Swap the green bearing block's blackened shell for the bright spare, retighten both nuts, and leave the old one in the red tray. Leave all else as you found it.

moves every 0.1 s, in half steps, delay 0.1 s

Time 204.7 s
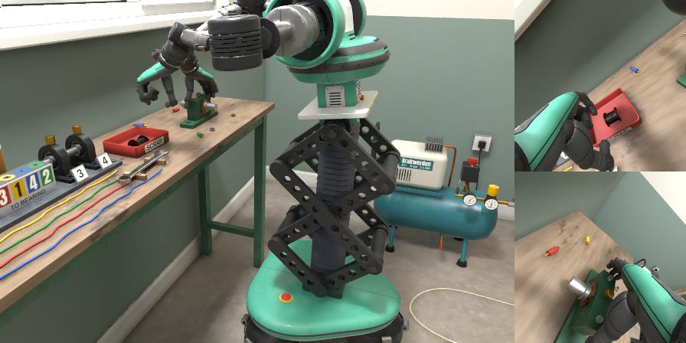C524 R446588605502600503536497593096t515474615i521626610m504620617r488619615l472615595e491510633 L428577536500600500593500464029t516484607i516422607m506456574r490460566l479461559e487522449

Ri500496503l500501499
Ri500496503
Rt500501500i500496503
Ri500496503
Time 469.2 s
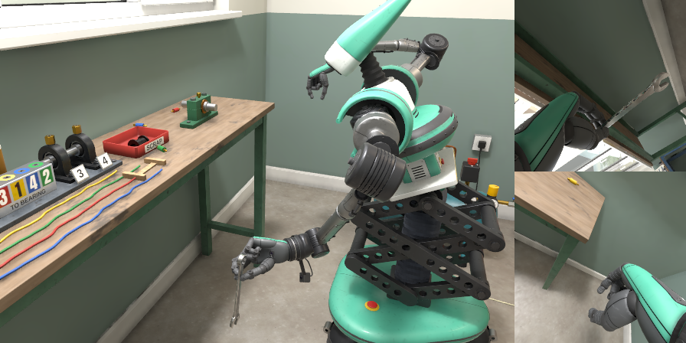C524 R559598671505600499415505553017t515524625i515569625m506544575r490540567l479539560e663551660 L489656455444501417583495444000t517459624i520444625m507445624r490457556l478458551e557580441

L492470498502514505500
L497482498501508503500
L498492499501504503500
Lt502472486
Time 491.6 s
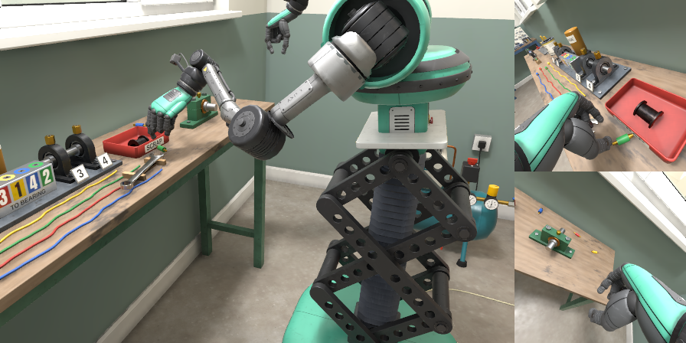C524 R515546621505600499415505552017t515524625i515569625m506544575r490540567l479539560e618503624 L432592525480596517570502572015t515475625i515432626m506456574r490460566l478461560e498568461

L496512511502496497500
L498506503
hold
hold
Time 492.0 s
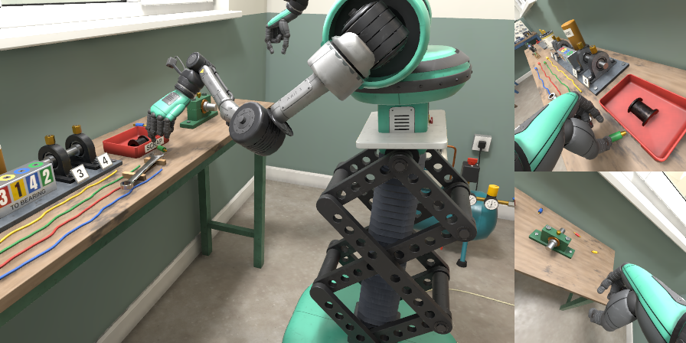C524 R515546621505600499415505552017t515524625i515569625m506544575r490540567l479539560e618503624 L431595527481597518568500573015t515475625i515432626m506456574r490460566l478461560e498568465

L500504504
L500508509500502500500
L499514513500506500500
L499520513
L500522509500504500500
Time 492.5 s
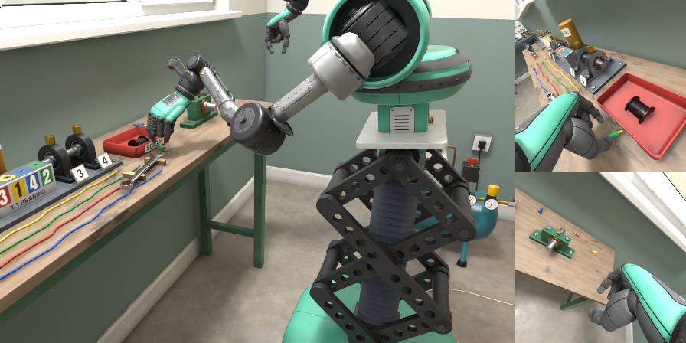C524 R515546621505600498415505552017t515524625i515569625m506544575r490540567l479539560e618503624 L431596529482597518569500572015t515475625i515432626m506456574r490460566l478461560e498568466

L499518506
L499516502
L500516500
L500516500
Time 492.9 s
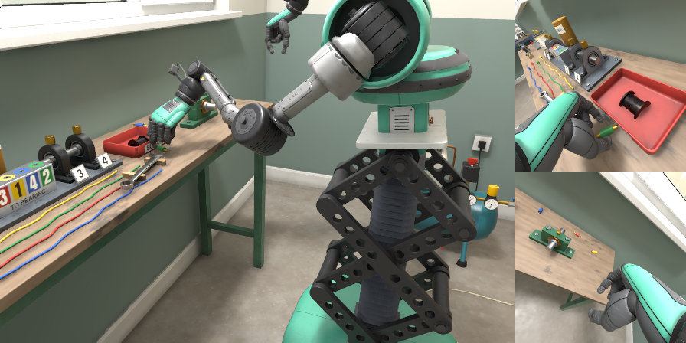C524 R515546621505600498415505552017t515524625i515569625m506544575r490540567l479539560e618503624 L430601531482597518571500571015t515475625i515432626m506456574r490460566l478461560e499569466

L500514500
L502508501
L502506501
L500502500
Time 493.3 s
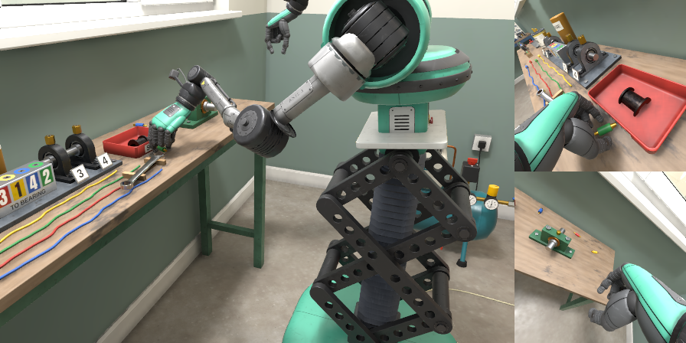C524 R515546621505600498415505552017t515524625i515569625m506544575r490540567l479539560e618503624 L431604531482597518571500571015t515475625i515432626m506456574r490460566l478461560e500570466

hold
hold
L500502500t500494500i500505500
L500504500
Lt500494500i500506500
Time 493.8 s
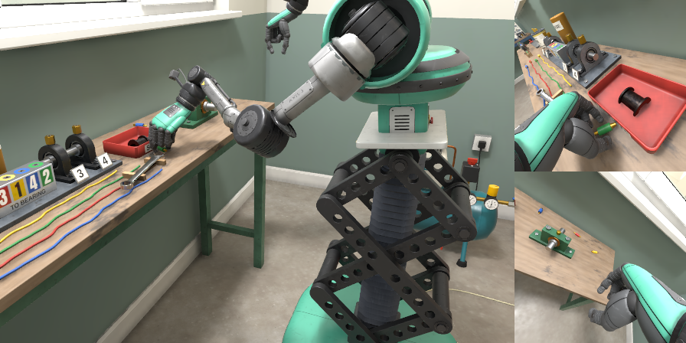C524 R515546621505600498415505552017t515524625i515569625m506544575r490540567l479539560e618503624 L430604531482597518571500571012t515472625i515434626m506456574r490460566l478461560e500570466

L502504501500500500500t500495500i501507500
Lt500495500i501507500
Lt500495500i501508500
Lt500499499i501509499
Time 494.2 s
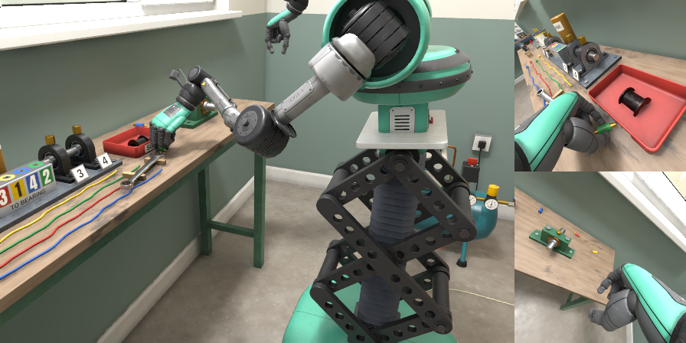C524 R515546621505600499415505552017t515524625i515569625m506544575r490540567l479539560e618503624 L430604530481597518571500571004t515467625i516439627m506456574r490460566l478461560e500570466

L500506500t500496498i500508497r500500499l500500499
Lt501491497i502511496m500500497r500500497l501500498
Lt502487496i502510495l501500497
Lt501488497m500500497r500500497
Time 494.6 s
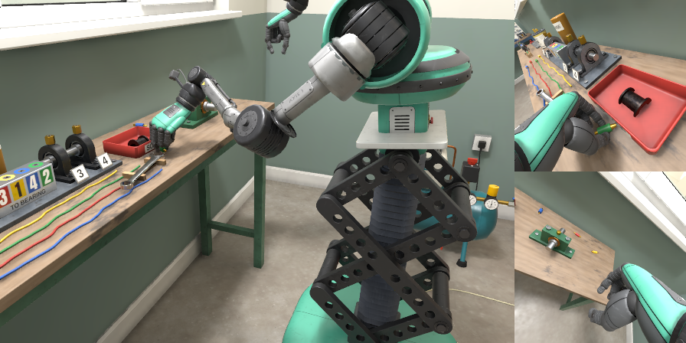C524 R515546621505600498415505552017t515524625i515569625m506544575r490540567l479539560e618504624 L430604530481597518571500571003t515467624i516442626m506456573r490460564l479461558e500570466

Li501510497m500500497r500500497l501500497
Lm500500497r500500497
L501502498
L503500499m500500497r500500497l500500498
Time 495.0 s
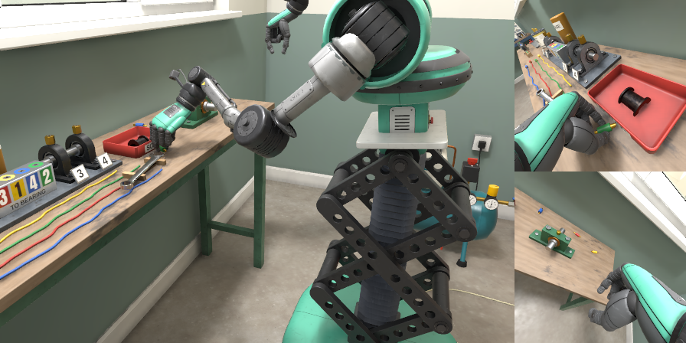C524 R515546621505600498415505552017t515524625i515569625m506544575r490540567l479539560e618503624 L430604531481597519571500571002t515466624i516442626m506456569r490460561l479461555e500570466

L505494498
L508488498m500500497r500499497l500500498
L511482497t501492498i501508498m500500497l500499498e494496490
L512480495t501494498i501505498m500499498r499498499l500499499
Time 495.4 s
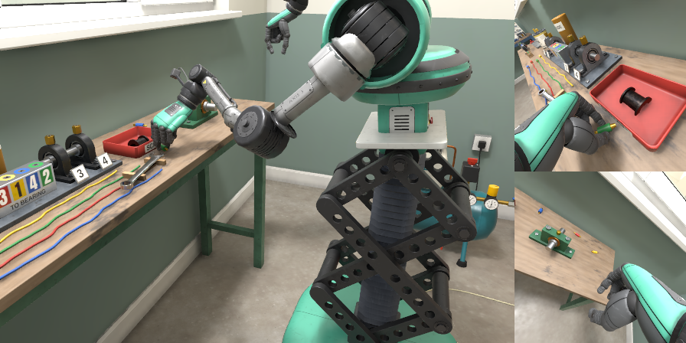C524 R515546621505600498415505552017t515524625i515569625m506544575r490540567l479539560e618504624 L432602530482597518571500571002t515466625i516441626m507456565r491460558l479460552e500570465

L509484496m500500501r499498501l500499501
L505490498r500499502
Lm500501502
hold
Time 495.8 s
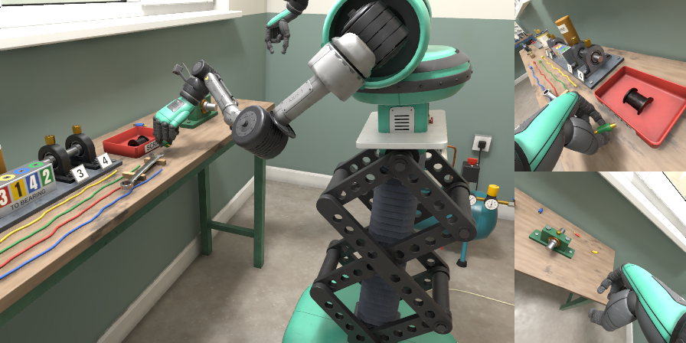C524 R515546621505600498415505552017t515524625i515569625m506544575r490540567l479539560e618503624 L433599530482597518571500571003t515466624i516441626m507456566r490458559l478459553e499570464

L500498500
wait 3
L509496509500504500500
L518494521500508500500
L535490540500514500500
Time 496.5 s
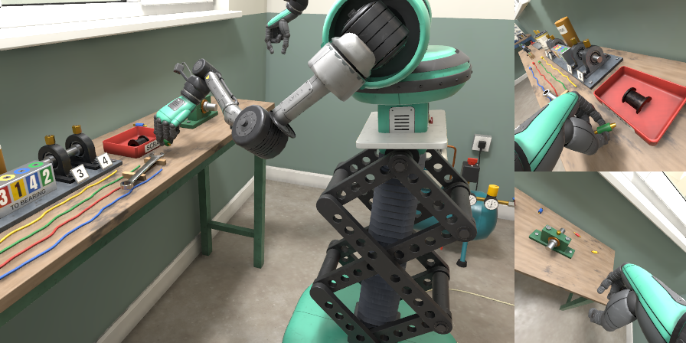C524 R515546621505600499415505552017t515524625i515569625m506544575r490540567l479539560e618503624 L435599531482597519572500570002t515466624i516441626m507456567r490458559l479459553e499570465

L547488556500518500500
L551490568500522500500
L548496575500522500500
L543502579500522500500
